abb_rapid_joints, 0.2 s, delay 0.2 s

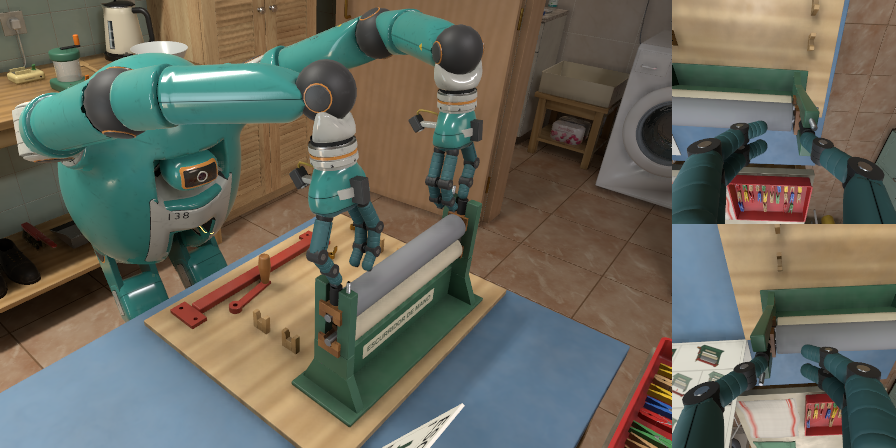R joints 137 31 -102 37 -61 88 117, 676 -70 237, 19 2 -98, -10 99 0, 36, tips 0 -27 145, 12 27 147, -12 26 146. L joints 137 52 -103 56 -64 88 125, 652 203 237, 14 1 -99, -9 100 0, 35, tips 0 27 145, 12 -26 146, -12 -26 146. Torso joints 408. Base. Camera 1088 -497 671, -61 59 -53, 69 73 3
T_ROB_R: MoveAbsJ [137.4,31.2,-102.3,37.0,-61.4,87.5,116.6], vmax, fine, tool0;
T_ROB_R: g_MoveTo 35.8;
T_ROB_R: Set_thumb [0.0,-26.7,144.7];
T_ROB_R: Set_index [11.5,26.6,146.7];
T_ROB_R: Set_middle [-11.5,25.8,146.5];
T_ROB_L: MoveAbsJ [137.5,52.0,-102.9,56.2,-64.3,88.3,125.0], vmax, fine, tool0;
T_ROB_L: g_MoveTo 35.3;
T_ROB_L: Set_thumb [0.0,26.5,145.1];
T_ROB_L: Set_index [11.5,-26.0,146.4];
T_ROB_L: Set_middle [-11.5,-25.8,146.3];
Set_torso [408.5];
Set_base [0.0,0.0,0.0];

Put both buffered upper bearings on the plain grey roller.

T_ROB_R: MoveAbsJ [137.3,30.7,-102.0,35.2,-61.0,88.2,115.6], vmax, fine, tool0;
T_ROB_R: g_MoveTo 36.2;
T_ROB_R: Set_thumb [0.0,-27.7,146.2];
T_ROB_R: Set_index [11.5,27.1,146.6];
T_ROB_R: Set_middle [-11.5,25.9,146.4];
T_ROB_L: MoveAbsJ [137.9,51.9,-102.7,55.2,-64.1,89.1,124.4], vmax, fine, tool0;
T_ROB_L: g_MoveTo 35.8;
T_ROB_L: Set_thumb [0.0,27.3,145.5];
T_ROB_L: Set_index [11.5,-25.9,146.7];
T_ROB_L: Set_middle [-11.5,-25.5,146.2];
Set_base [0.1,0.0,0.0];
